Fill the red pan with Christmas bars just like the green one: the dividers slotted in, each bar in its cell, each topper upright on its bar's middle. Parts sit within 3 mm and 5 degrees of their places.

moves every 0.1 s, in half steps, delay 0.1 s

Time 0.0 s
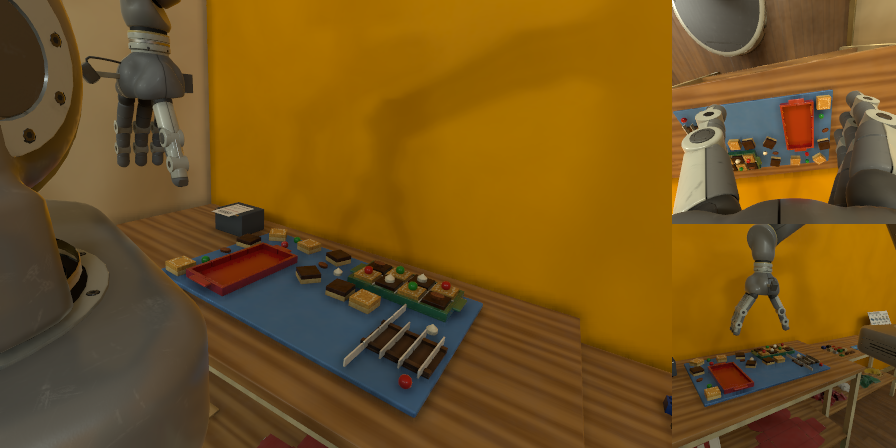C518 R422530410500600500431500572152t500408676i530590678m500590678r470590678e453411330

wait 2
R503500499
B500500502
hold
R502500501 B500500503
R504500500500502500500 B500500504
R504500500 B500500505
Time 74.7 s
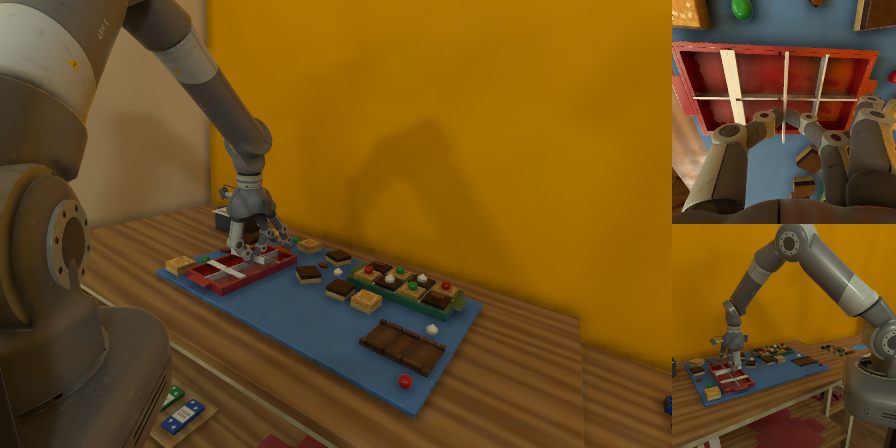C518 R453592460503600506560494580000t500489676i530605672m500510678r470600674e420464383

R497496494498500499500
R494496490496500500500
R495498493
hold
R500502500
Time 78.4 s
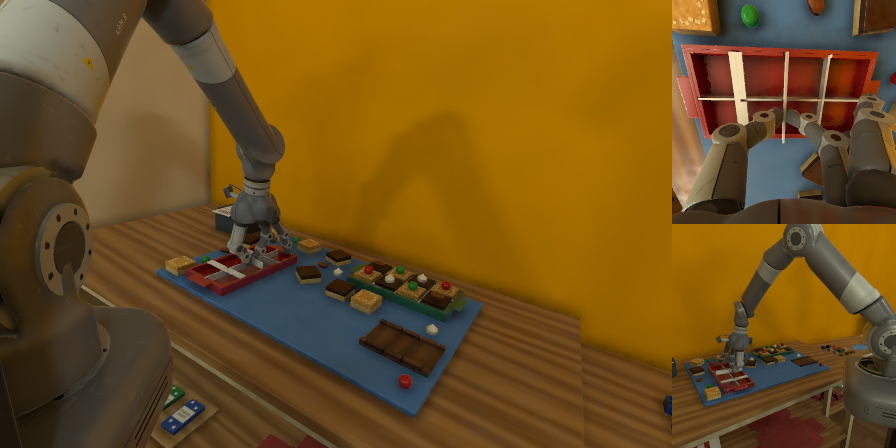C518 R452592458491599514560495580000t500489676i530605672m500510678r470600674e429460380

R500498500499500502500
hold
R500500500
hold
hold
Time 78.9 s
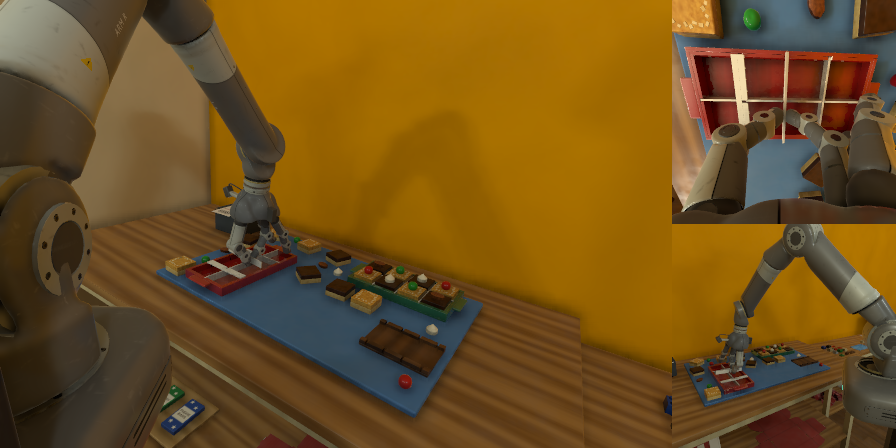C518 R452592458490599513560496580000t500489676i530605672m500510678r470600674e429460380

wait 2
R501502498503498502500
R504504497506498501500
R504504497503498502500
R500504500
R501504503
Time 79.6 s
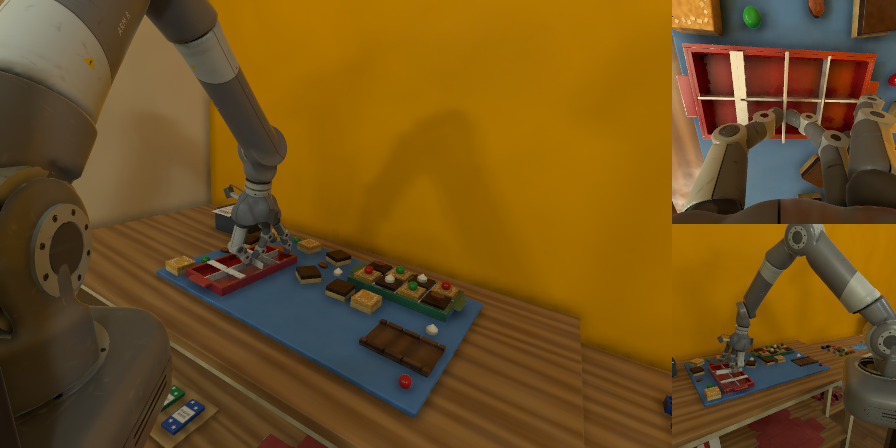C518 R452593458488598516559494580000t500489676i530605672m500510678r470600674e431459380

R502502501
R501502498
R499502497501500498500
R499502497499500497500
R499502497
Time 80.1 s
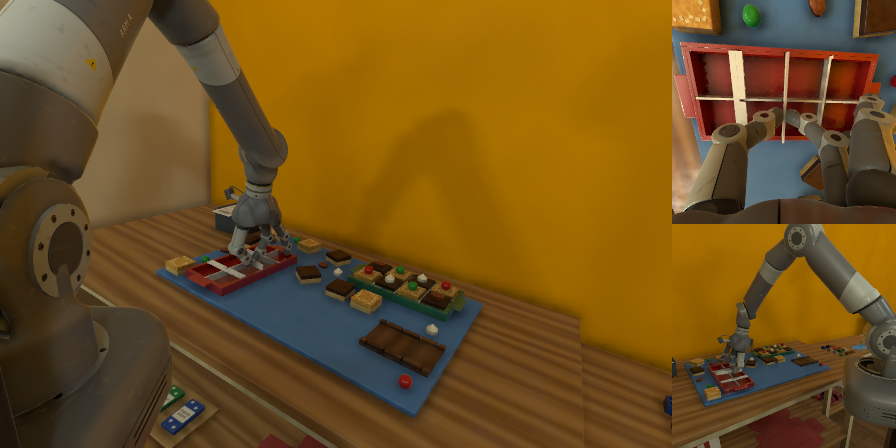C518 R453594458489598516559494580000t500489676i530605672m500510678r470600674e431460380

R500502500498500499500
R502502501499500497500
R501504503499500497500
R499504502498500499500
R500504500
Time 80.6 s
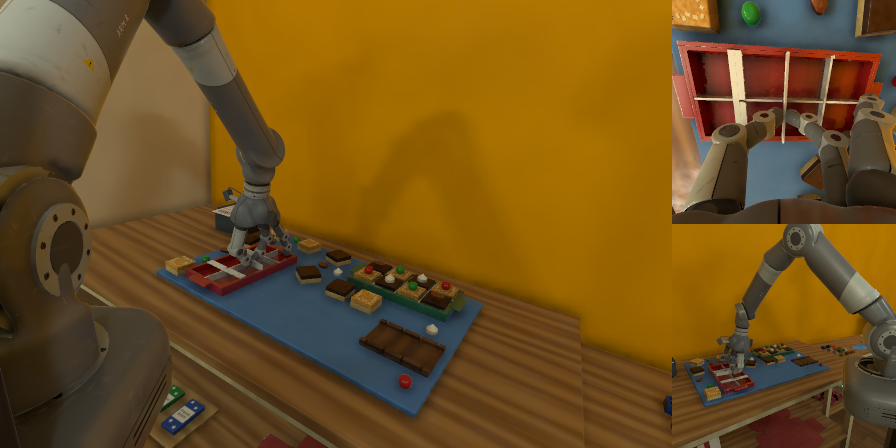C518 R452595458491599514559494580000t500489676i530605672m500510678r470600674e429461381

hold
hold
R500502500
hold
hold
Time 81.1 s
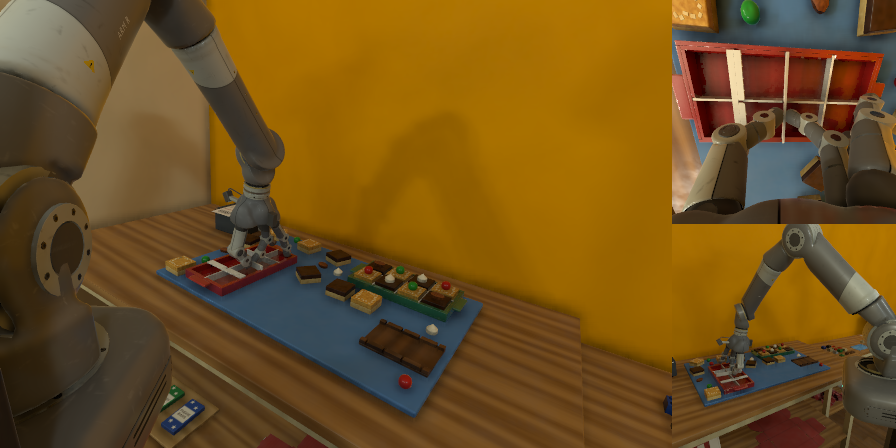C518 R452595458491599514559494581000t500489676i530605672m500510678r470600674e430461381

hold
R500504500t500502499i500503498m500496499
R498510499t500501500i500501500m500499500
R500510500t500498500m500501500
R500506500t500497500m500503500
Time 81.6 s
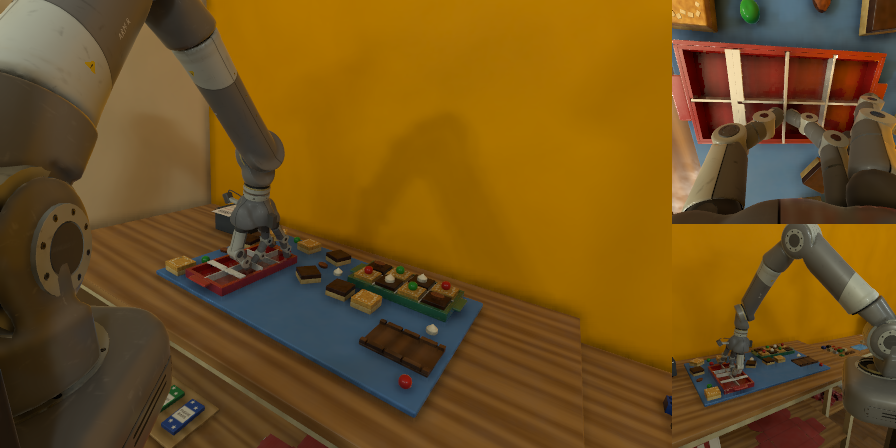C518 R452597458491599514559494581000t500488676i530605672m500511678r470601674e430461382

Rt500496500i500500501m500504499
Rt500494500r500501499
Rt500494501i500502499m500502500
Rt500494501
Rt500494501r500501500
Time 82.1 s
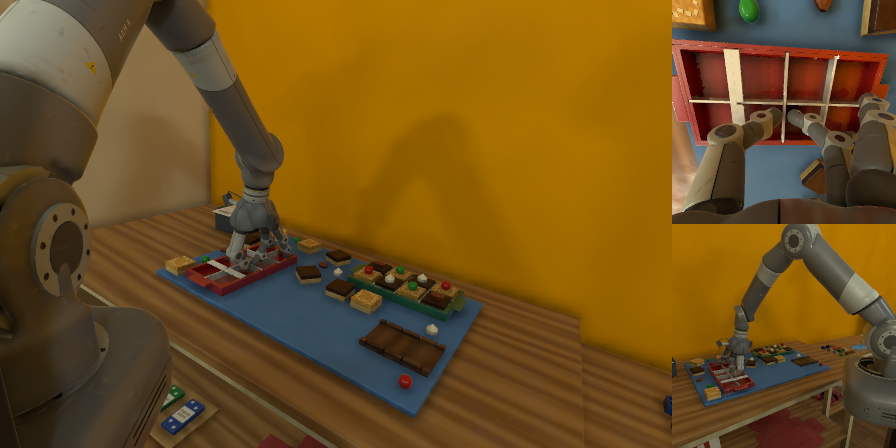C518 R452597458491599514559494581008t500485675i530606671m500515678r470601673e430461382

Rt500494501
R501500498r500501500
R501488498
R498474499
R493460496t500501500i500502499r500503498
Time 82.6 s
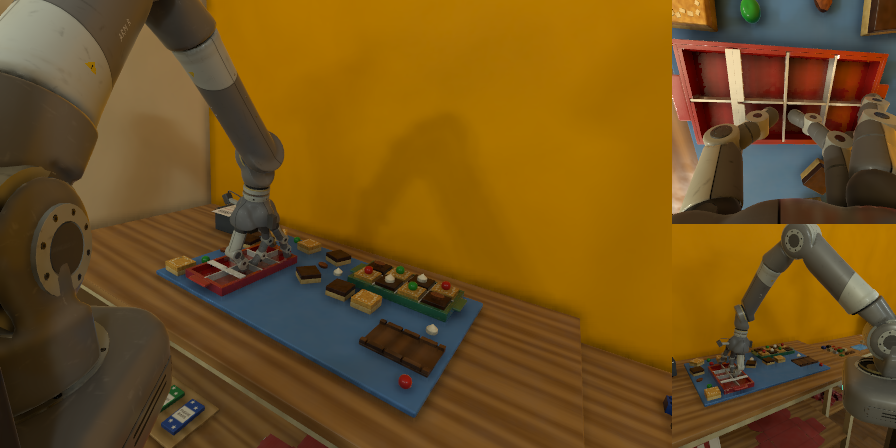C518 R452595458491599514559494581013t500479676i530607671m500516678r470603673e429460380

R489454491t500502500i500509493r500512492
R486458488t500503500i500511491r500515490
R485470487t500502500i500509493r500516489e480482478
R489484491i500508494r500511491e484492488
Ri500514489r500507494e495498497
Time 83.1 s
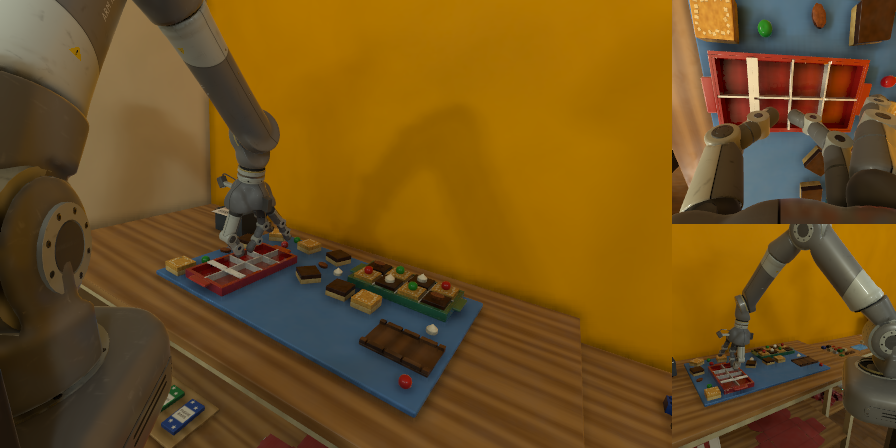C518 R449585455491599515559494580011t500481676i530612668m500516678r470619662e426454374

R502500501i500511491
Ri500509493
Ri500503497m500501500r500501499
Rt500489504i500502498m500511504
Rt500467508m500535507
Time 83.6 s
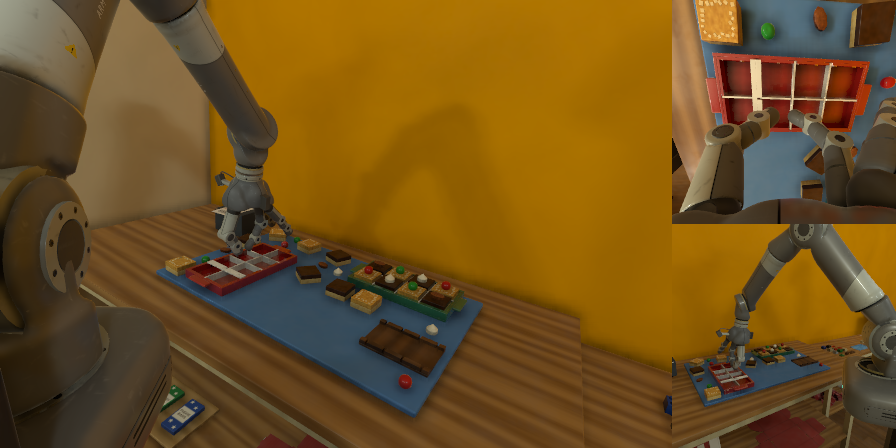C518 R449585455491599514559494581012t500481676i530622659m500516678r470624658e426455374

Rt500444505i500502498m500556504
Rt500440497m500557497
Rt500452493m500543493
Rt500473493
Rt500487495
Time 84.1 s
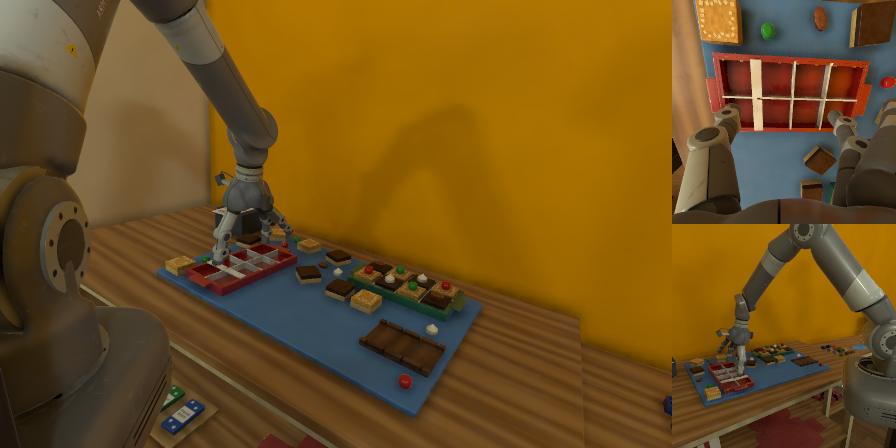C518 R449585455491599514559494581146t500415679i530624657m500585680r470624657e426455374

hold
Rt500502498m500497499
R500498500t500510499m500489499
R498496499t500511500m500489500
R498496499498500499500t500511500m500489500
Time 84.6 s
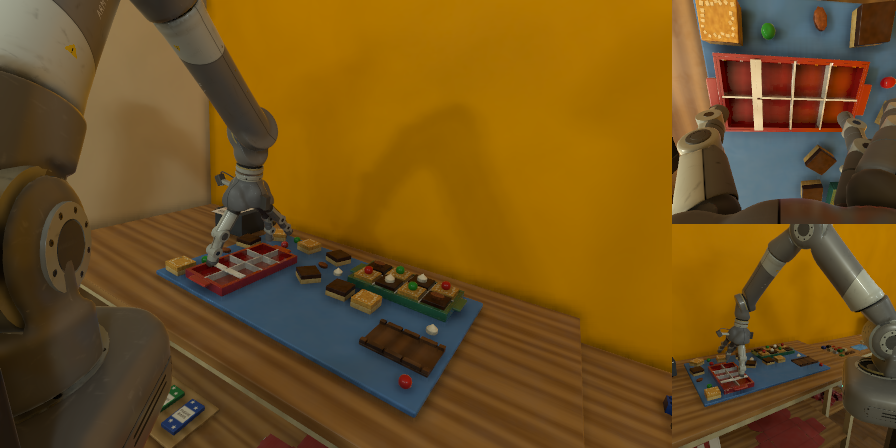C518 R449584455491599514559494581143t500415676i530624657m500582678r470624657e426454374

R497496498t500508500m500488500
R497496498t500507500m500489500
R496496495499500497500t500506500m500489500
R496498495t500506499m500488500
R493498496t500507499m500488500
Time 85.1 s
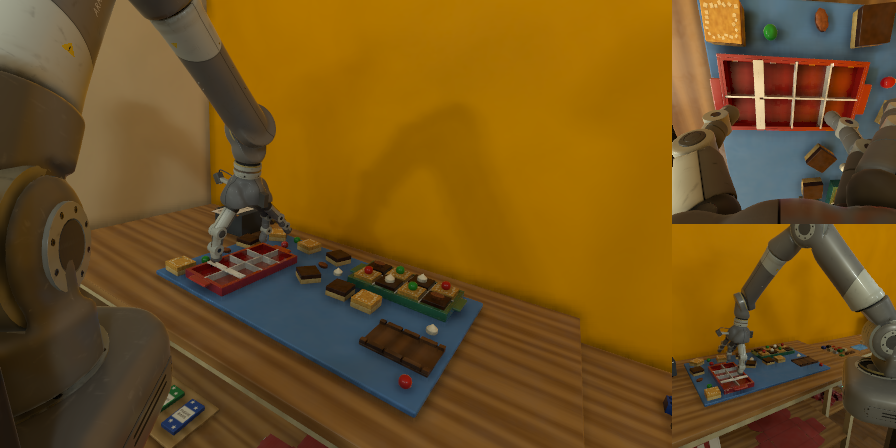C518 R448583454492599513559494581115t500427677i530624657m500565678r470624657e424454373

R493498496498500499500t500508499m500488500
R494498494t500508500m500488500
R491498495499500497500t500509500m500488496
R491498495499500497500t500509500m500488490
R492498493499500497500t500510500m500487484
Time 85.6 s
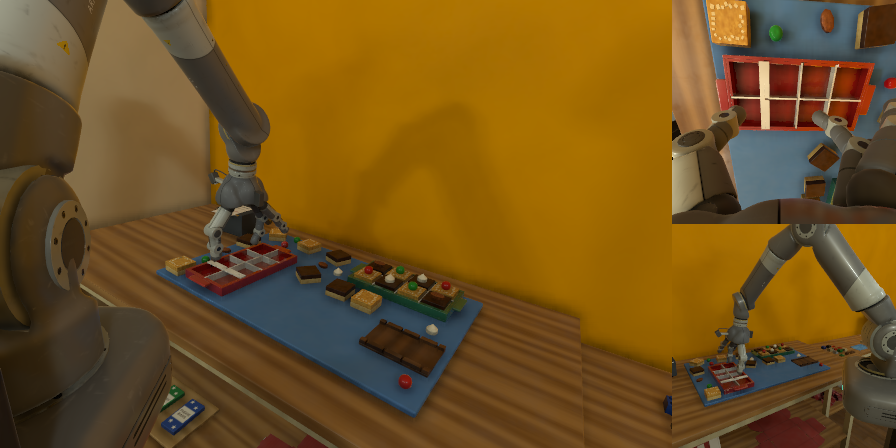C518 R446583453494599512559494581085t500438676i530624657m500546676r470624657e422453372

R492500493497500496500t500510500m500489486
R491502492t500510500m500489492
R489502491497500498500t500511493m500490497
R489504491497500496500t500512488m500494499
R490506494497500496500t500512484m500494499
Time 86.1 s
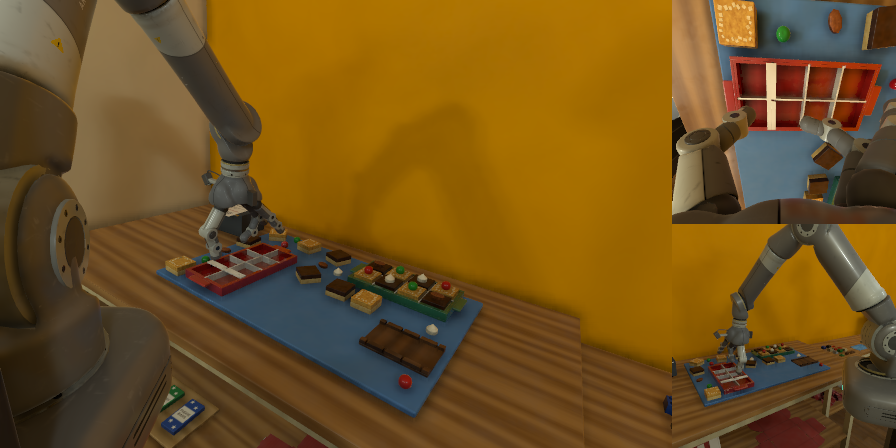C518 R443583451496599510559494581051t500453673i530624657m500528661r470624657e419453371

R491508495497500496500t500512487m500497500
R493510496497500496500t500509492
R494510494497500496500t500507497
R495510497497500496500t500505500
R497512498t500505501
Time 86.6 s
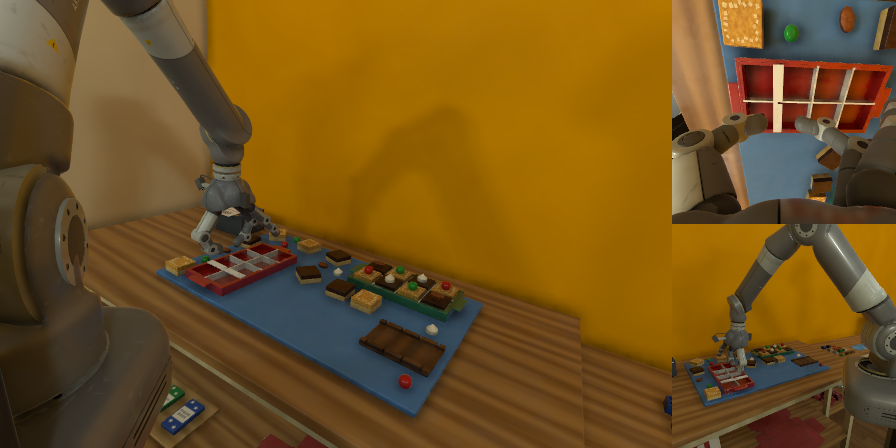C518 R441586449500600508559494581032t500469657i530624657m500524660r470624657e416454372

R497512498497500498500m500498499
R498510499t500504499i500496504m500495498r500496504
R498510499499500497500t500500499i500500501m500499500r500501500
R499510497499500497500t500502499i500497503m500497499r500497502
R498510499t500501501i500501499m500503501r500501498
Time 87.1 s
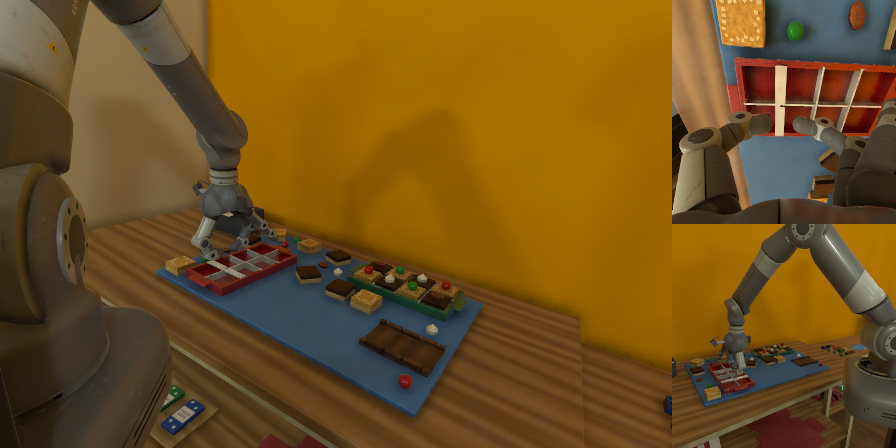C518 R440589449502600506559494581025t500473657i530624658m500521659r470624658e414456374

R499508502498500499500r500503497
R500508500i500503497r500505496
R498506499499500497500
R499506497i500503497r500504496
R500506500r500502498
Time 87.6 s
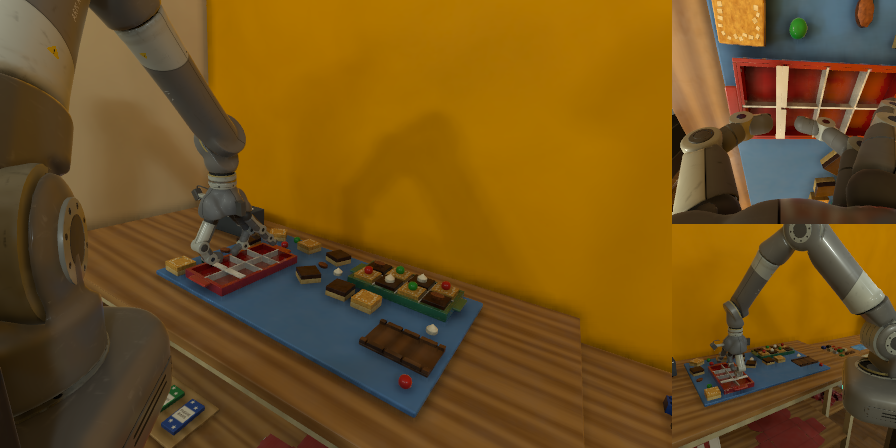C518 R440591449504600505558494581026t500474658i530622659m500524660r470623658e413458375

R502506501
R500504500i500504496
R498504499
R500504500
R500504500
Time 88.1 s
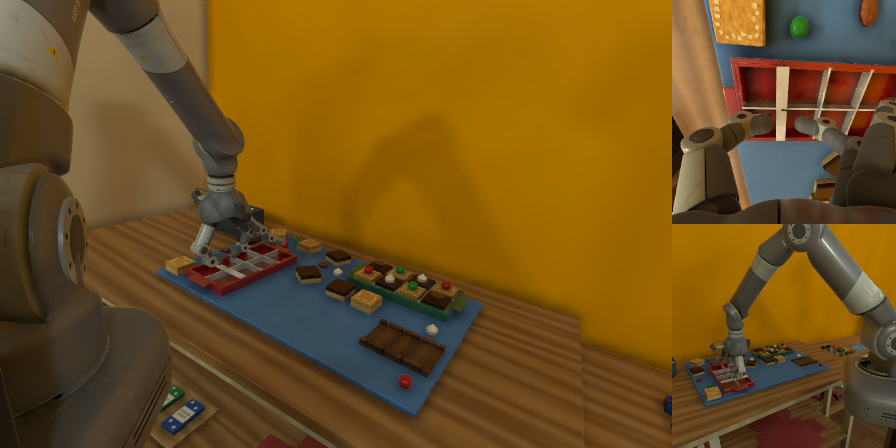C518 R440592449504600505558494581026t500474658i530622659m500524660r470625657e413458376

R500504500
hold
hold
hold
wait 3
R500510500
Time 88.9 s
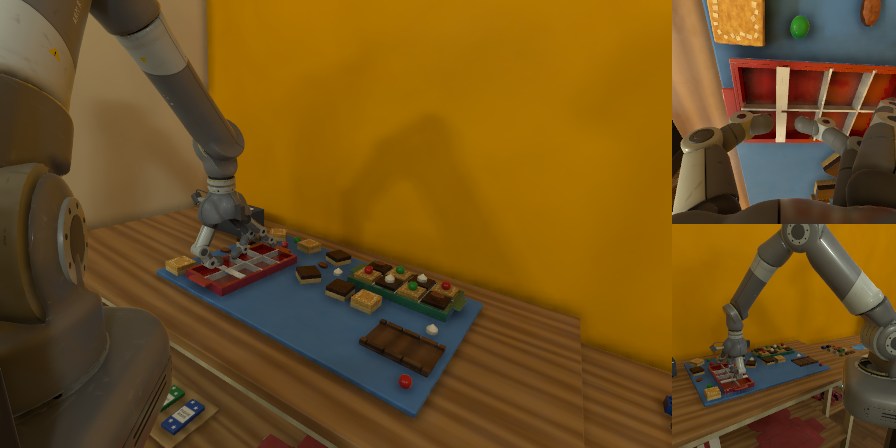C518 R440593449504600505558494581026t500474658i530622659m500524660r470625657e413459376

R500518500500498500500
R500518500
R500514500
R500512500
R500510500
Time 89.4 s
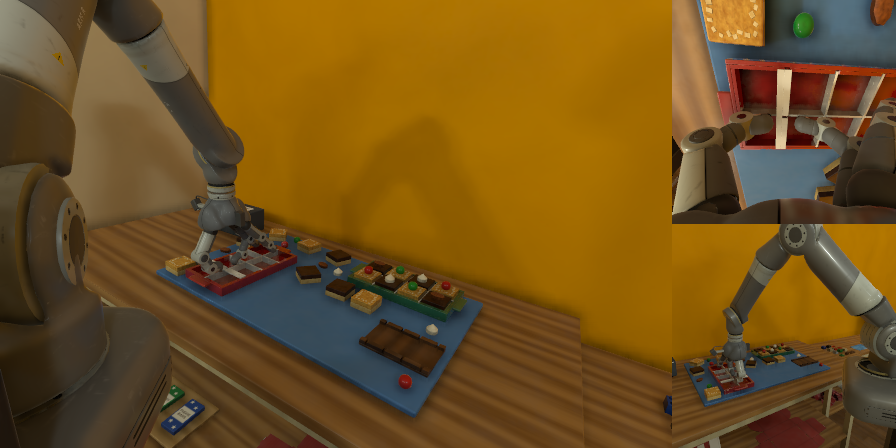C518 R440597449504600505558494581026t500474658i530622659m500524660r470625657e413461378

R500506500
R500504500
hold
hold
Rt500504500i500503498m500495500
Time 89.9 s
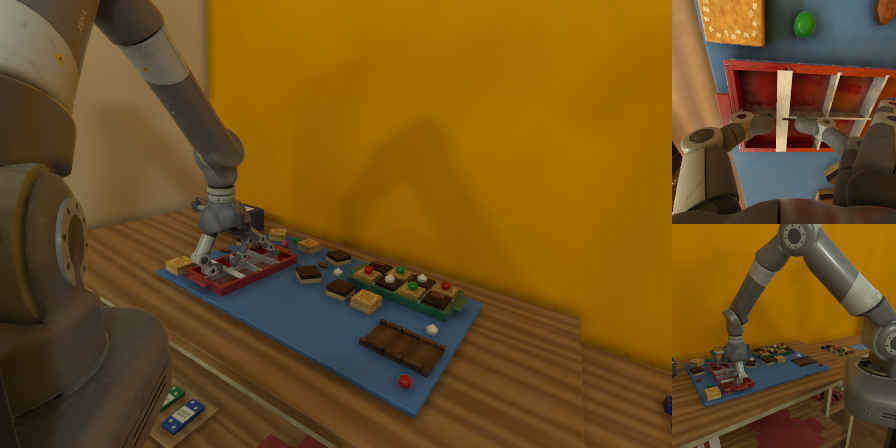C518 R440598449504600505558494581026t500475657i530622659m500524660r470625657e413461378

hold
Rm500495500
Rt500503501m500495500
Rm500495500
Rt500502501m500495500
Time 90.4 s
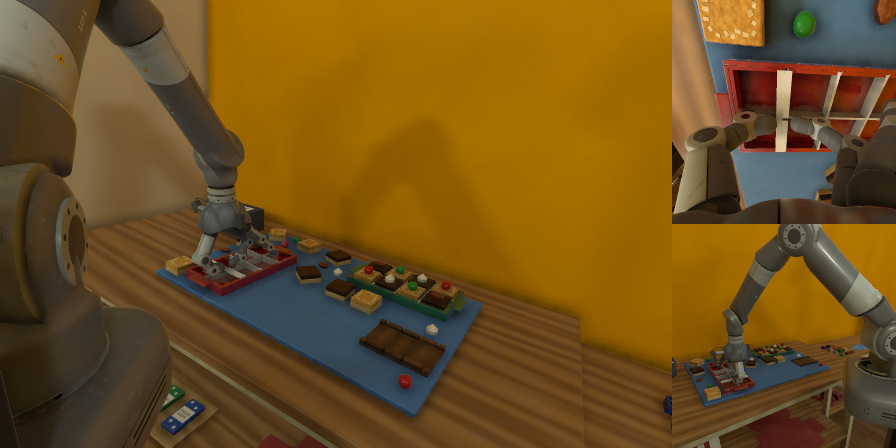C518 R440598449504600505558494581013t500480657i530624657m500516660r470625657e413461378

Rt500503501m500495500
Rt500503501m500495500
Rt500499501m500499500
Rt500500499i500498502m500496497r500497502
Ri500493506r500493506
Rt500502499i500493506m500495497r500493506
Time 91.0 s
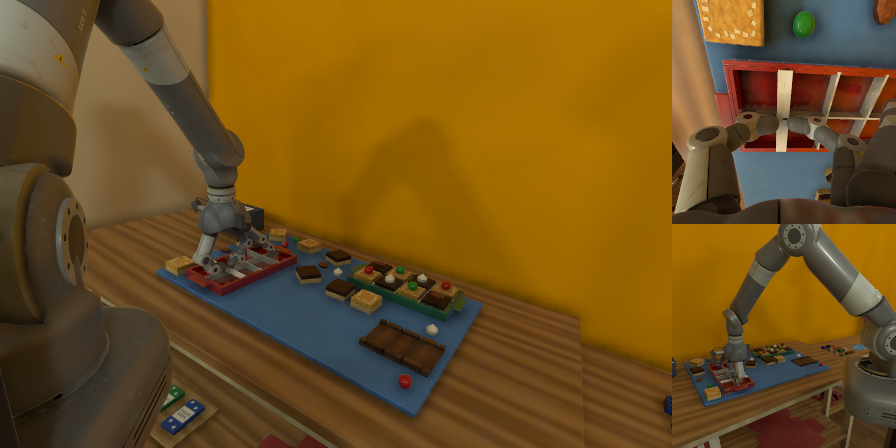C518 R440598449504600505558494581009t500481657i530623659m500513660r470622659e413461378

Ri500492506r500492506
Ri500492506m500495498r500492506
Ri500492506r500492506
R500502500i500492505r500492505
hold
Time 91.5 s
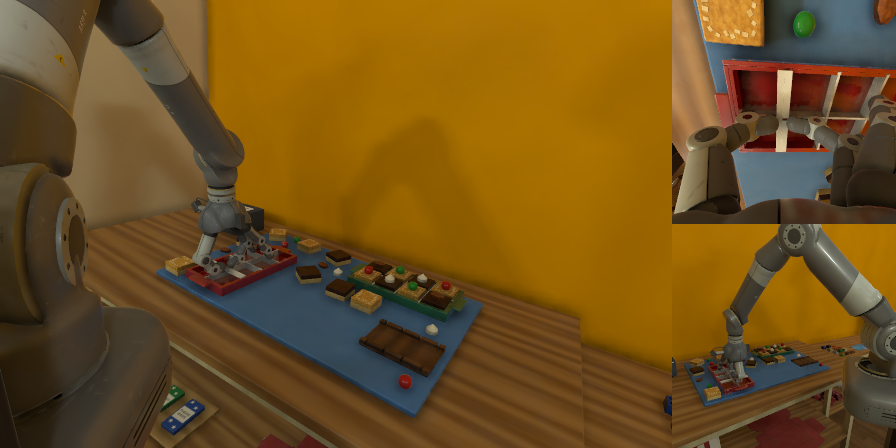C518 R440598449504600505558494581009t500481657i530610668m500513660r470610668e413461378

Ri500496502r500496502
hold
R500500500
R500496500i500499501r500499501
R500492500
R500486500
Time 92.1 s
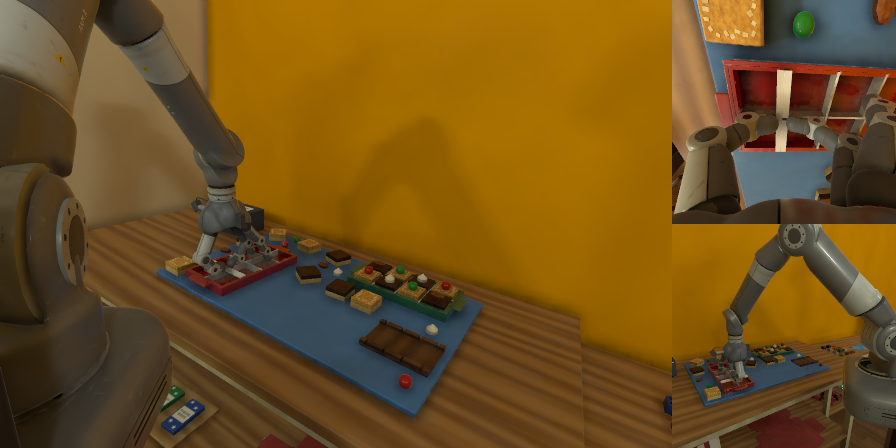C518 R440597449504600505558494581009t500481658i530606670m500513660r470606671e413461378

R500484500
R500486500
R500490500
R500494500
R500496500
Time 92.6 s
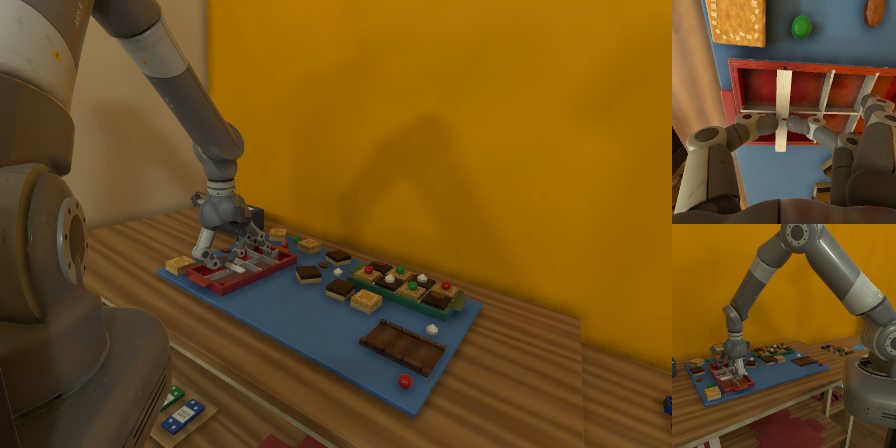C518 R440594449504600505558494581009t500481658i530606671m500513660r470605671e413459376

hold
hold
hold
R504486500500498500500
R513474501500494500500
R537474503500482500500
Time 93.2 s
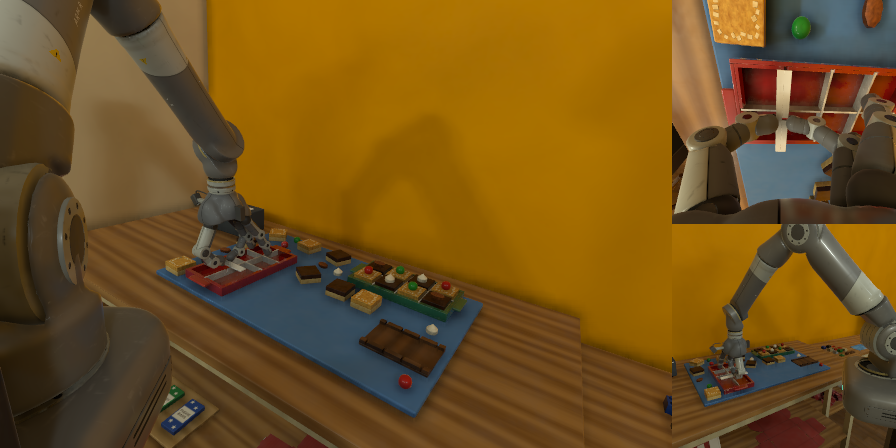C518 R441592449504600505557494582009t500481658i530606671m500513660r470605671e414457375

R561484507500468500500
R575492510499458502500
R577496509499452502500
R578498507500450500500
R577500509500448500500
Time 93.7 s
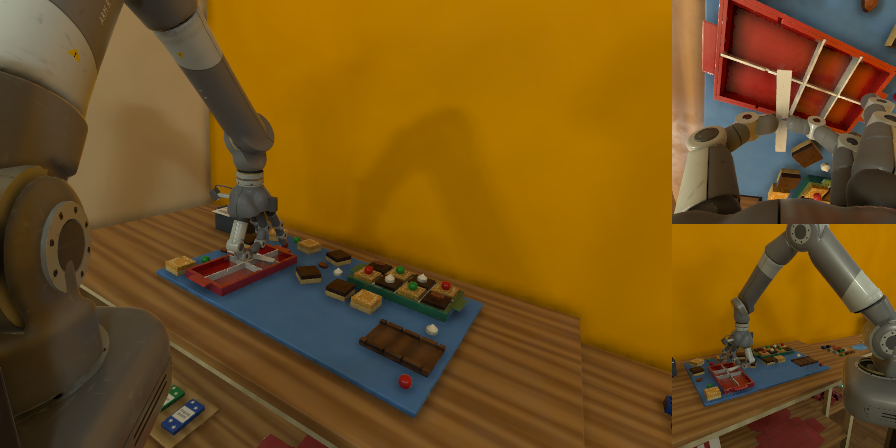C518 R459589451501600505523494597009t500481658i530606671m500513660r470605671e430457377

R577502509500448500500
R577506509500450500500
R571512508500456500500
R563520506503464499500
R544526504503476499500
